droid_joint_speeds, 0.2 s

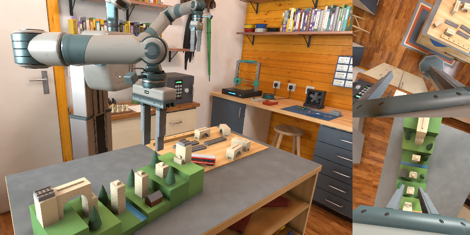R joints 97 73 -95 90 -88 92 -49, 553 -560 192, 0 0 -100, -92 40 0, 47. L joints -5 123 30 119 -50 92 -140, 388 401 435, 0 0 -100, 0 -100 0, 128. Torso joints 781. Base. Camera 835 -1153 470, -32 90 -29, 94 35 4

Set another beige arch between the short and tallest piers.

[-0.05, -0.38, 0.05, 0.07, 0.03, -0.04, 0.43, 0.63, 0.01, 0.00, 0.00, 0.00, 0.01, 0.01, 0.00, 0.00, -0.003, 0.000, 0.000, 0.00]
